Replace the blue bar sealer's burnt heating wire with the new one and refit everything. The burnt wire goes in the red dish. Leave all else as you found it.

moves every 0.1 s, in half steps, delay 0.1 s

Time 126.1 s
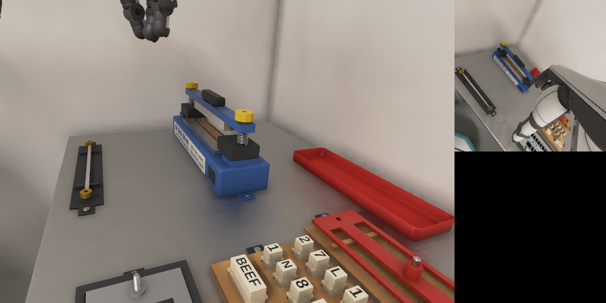C522 R455499338500600500573500568136t521485675i530648677m506649678r482650673l460647646e334454295

hold
B503496500
B510485500
B520472500
B527462500
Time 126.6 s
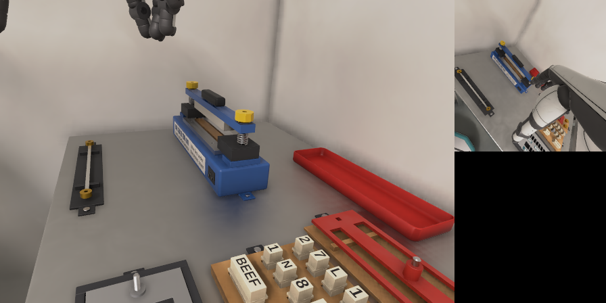C522 R459498337501600500573499568136t521484675i530648677m506649678r482650673l460647646e337454294

B529460500
R502500500 B526464500
B520472500
B510485499
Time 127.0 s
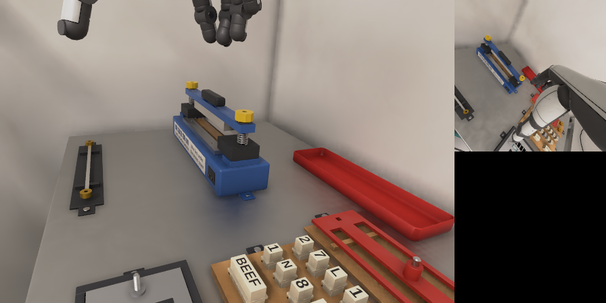C522 R480499333500600500573500568136t521484675i530648677m506649678r482650673l460647646e357454290

hold
hold
hold
hold
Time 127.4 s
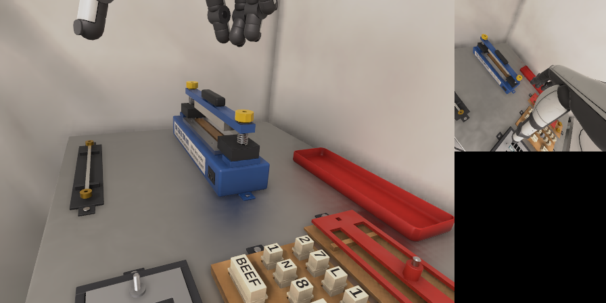C522 R482499332500600500573500568136t521484675i530648677m506649678r482650673l460647646e361454289

hold
hold
hold
R500504500
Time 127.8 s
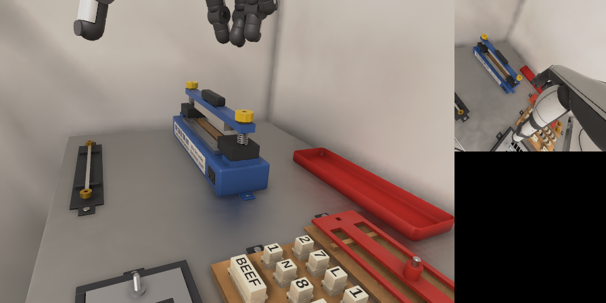C522 R482499332501600500573500568136t521484675i530648677m506649678r482650673l460647646e361454289

R500518500e500518500
R500534500e500536500
R500546500e500544500
R500550500e498542500
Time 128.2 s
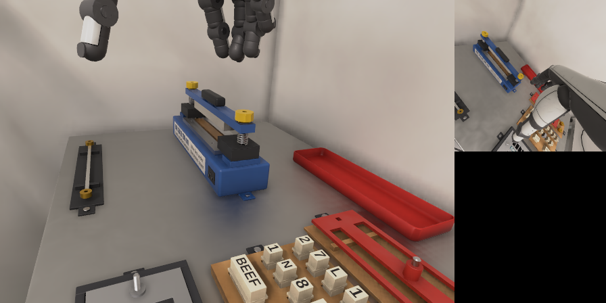C522 R482504332500600500573500568136t521484675i530648677m506649678r482650673l460647646e361458289

R500550498e498542500
R500542498e500542500
R500538500e500542500
R500536500e500542500
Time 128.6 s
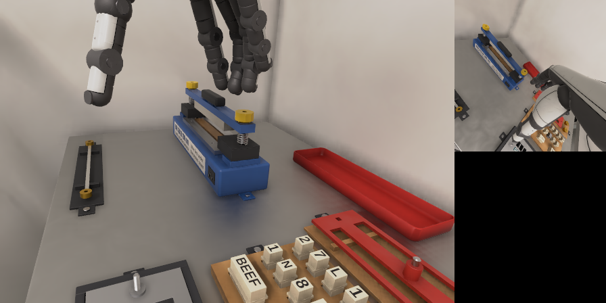C522 R483515332501600500573500568136t521484675i530648677m506649678r482650673l460647646e361467289

R500526500e502540500
hold
hold
hold
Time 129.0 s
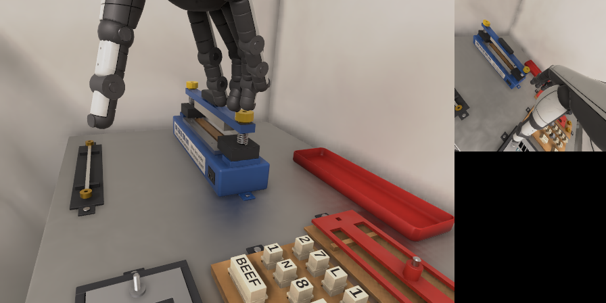C522 R483519332501600500573500568136t521484675i530648677m506649678r482650673l460647646e361475289

hold
hold
R506502505500502500500t500503501i500497501m500497500r500497500l500498501
R511502511500504500500t500508501i500492501m500491500r500491500l500494503
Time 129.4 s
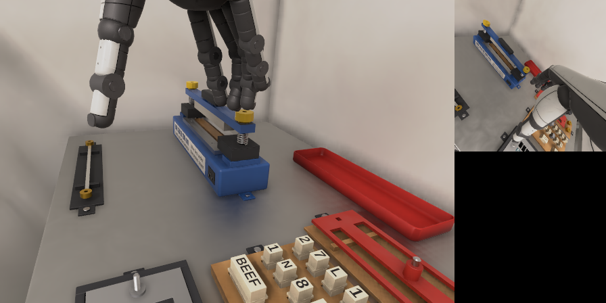C522 R483519332501600500573500568136t521484675i530648677m506649678r482650673l460647646e361474289

R513502515500504500500t500512501i500489501m500488500r500488500l500492504
R513500515500504500500t500511500i500488500m500488500r500488500
R513502513500506500500t500511500i500490500m500488500r500488500
R513502513500506500500t500512500i500489500m500488500r500488500l501496502
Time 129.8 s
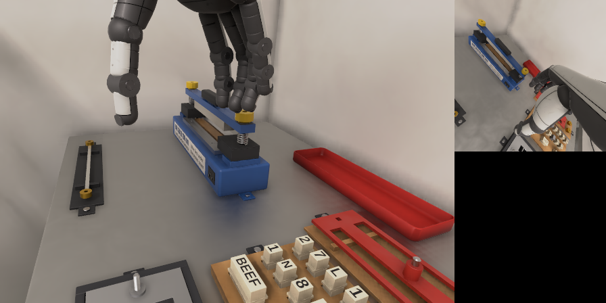C522 R485519335500600500576500565115t522498677i530634678m506635678r482635673l460639650e364473289

R513500515500506498500t500513500i500489500m500488500r500488500
R513500515t500512500i500489500m500488500r500488500l500495502
R513502513502504500500t500511500i500489500m500488500r500488500l500492503
R513502513502506500500t500510500i500489500m500488500r500488500l500492503
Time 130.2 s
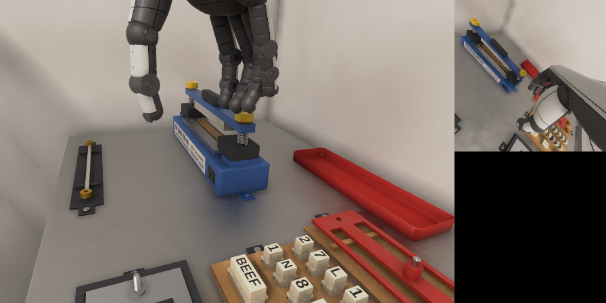C522 R488520339500600500578500563085t521513677i530620678m506620678r482620673l461634652e366473288

R513502513500506500500t500510500i500489500m500488500r500488500l500490502
R513500515500504498500t500509500i500488500m500488500r500488500l500487501
R513500515500504498500t500509500i500487500m500488500r500488500l500488500
R513500513500504500500t500509500i500488500m500489500r500494500l500489500
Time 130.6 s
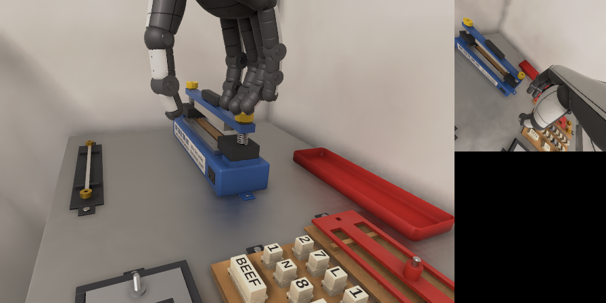C522 R491520342500600500580500559058t521525677i530605678m506604678r482604673l461618655e369472288

R513502513500506500500t500509500i500494500m500495500r500495500l500488500
R513502513t500499500m500499500r500496500l500488500
R513500515502504500500t501512498i500491498m500495499l500489500
R513500513500506500500t500501500i500498500m500499500l500499500
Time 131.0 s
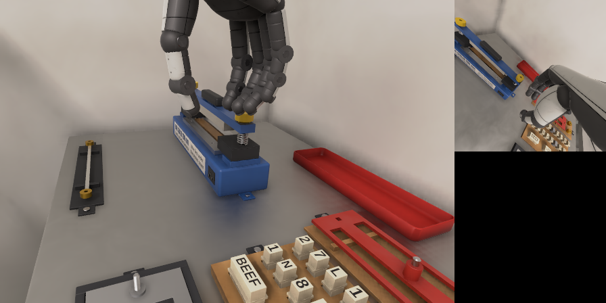C522 R494520345500600500583500556043t521532677i530597678m506597678r482597673l461603655e373472289

R513502513500506498500t500504500m500499500l500497500
R511502513500504498500t500508498i500498499m500498499
R513500513500504500500t500501500i500502500m500501500
R513500513500504500500i500502500
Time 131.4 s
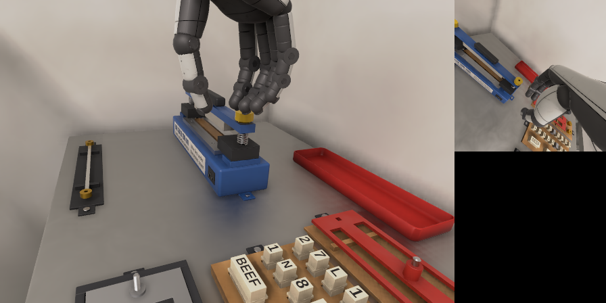C522 R497521348500600499585500553030t522541675i530592677m506593677r482596673l461599655e376471289

R513500515502506500500m500502501
R511502513
R513502513500504498500
R513500513500506498500
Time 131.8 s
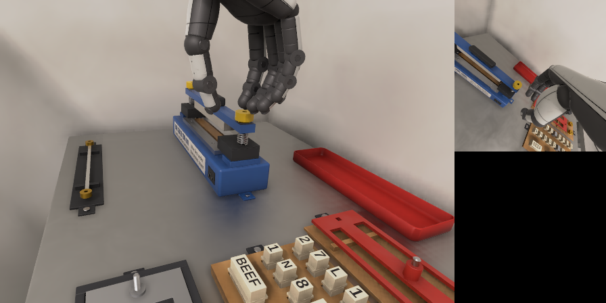C522 R500521351500600500587500550036t522538676i530595678m506595678r482596673l461599655e379471290

R513500515500506500500
R513502513500504500500
R511500513500504500500
R511498513500506500500
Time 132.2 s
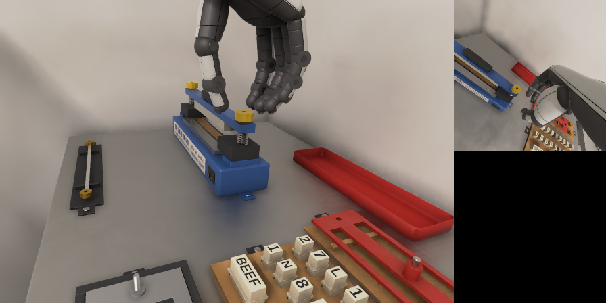C522 R503522355500600500589500547036t522538676i530595678m506595678r482596673l461599655e382471292

R513502513
R513502513500504498500
R513500513500506498500
R511502513502506500500
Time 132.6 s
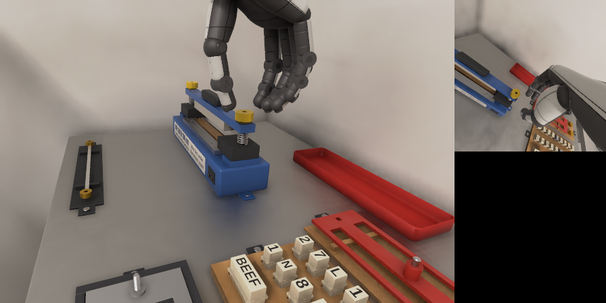C522 R506522358500600500590500543036t522538676i530595678m506595678r482596673l461599655e386471293

R511506513500504500500
R511508511500504500500
R509512509
R505514507500502498500
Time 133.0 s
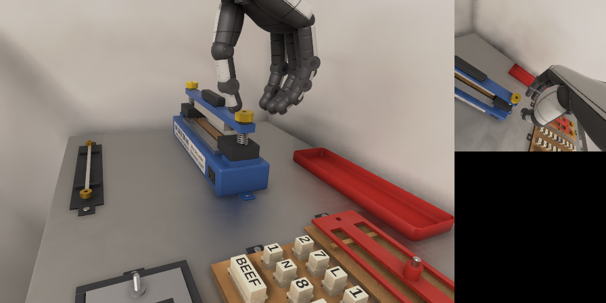C522 R508524361499600500592501540036t522538676i530595678m506595678r482596673l461599655e389471295

R504516504500502498500
R502516502
R500518500
R498518498
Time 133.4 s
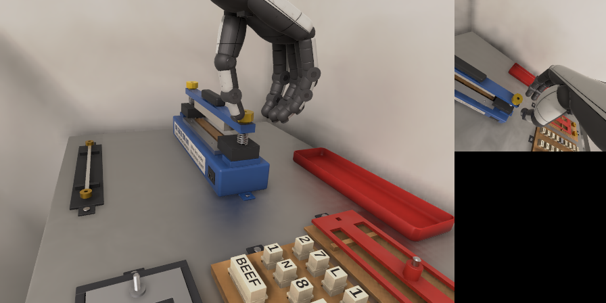C522 R509527362500600500592500539036t522538676i530595678m506595678r482596673l461599655e390471295

R498510498
hold
hold
hold
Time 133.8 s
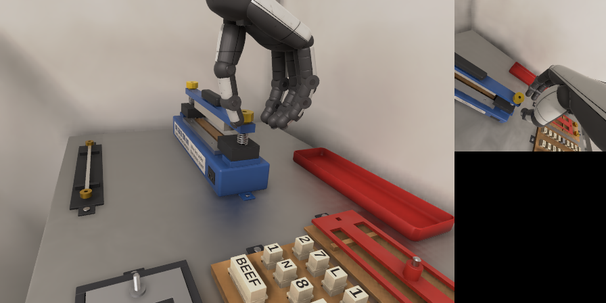C522 R509529362500600500592500539036t522538676i530595678m506595678r482596673l461599655e389471295

hold
hold
hold
hold
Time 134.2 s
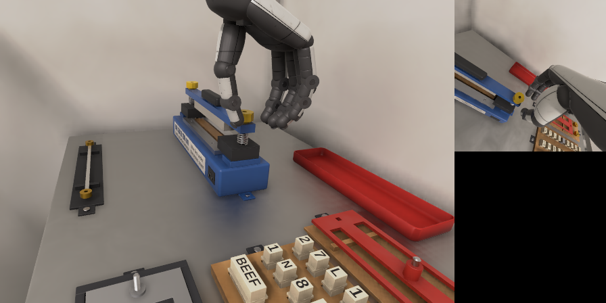C522 R509529362500600500592500539036t522538676i530595678m506595678r482596673l461599655e389471295

hold
R498498500
hold
R498498498
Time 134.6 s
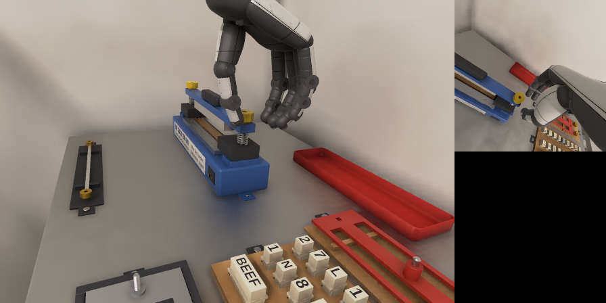C522 R509529362500600500592500539036t522538676i530595678m506595678r482596673l461599655e389471295

hold
hold
R489500493
R475500491
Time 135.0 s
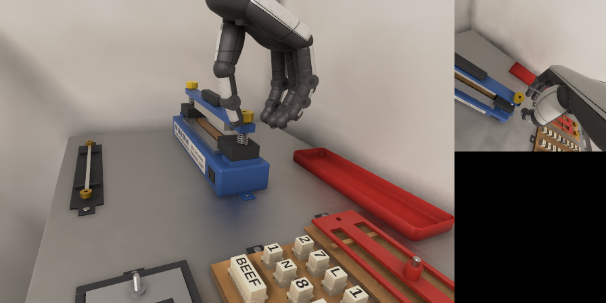C522 R509529361500600500592500539036t522538676i530595678m506595678r482596673l461599655e389471295

R464498516
R457498548
R454500576
R461502585i501489499
